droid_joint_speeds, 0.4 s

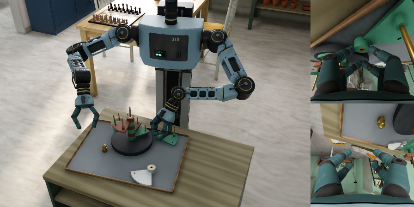R joints 30 66 -30 112 61 -55 -75, 571 -288 955, 66 25 -71, -34 94 0, 48, tips 19 -32 131, 19 33 131, -19 32 131, -19 -32 131. L joints 53 37 -83 119 29 -64 -40, 447 3 842, 49 -37 -79, 59 81 0, 26, tips 19 20 130, 19 -22 131, -19 -5 125, -19 5 125. Torso joints 679. Base. Camera 1602 237 1889, -79 -16 -59, -20 98 -1

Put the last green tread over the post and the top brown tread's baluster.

[0.00, 0.00, 0.00, 0.00, 0.00, 0.00, 0.00, 0.57, 0.000, 0.000, 0.000, 0.000, 0.000, 0.000, 0.000, 0.000, 0.000, 0.000, 0.000, 0.000, 0.36, 0.11, 0.21, 0.22, 0.64, -0.13, -0.34, 0.90, 0.000, 0.000, 0.000, 0.000, 0.000, 0.000, 0.000, 0.000, 0.000, 0.000, 0.000, 0.000, 0.000, 0.000, 0.000, 0.000]
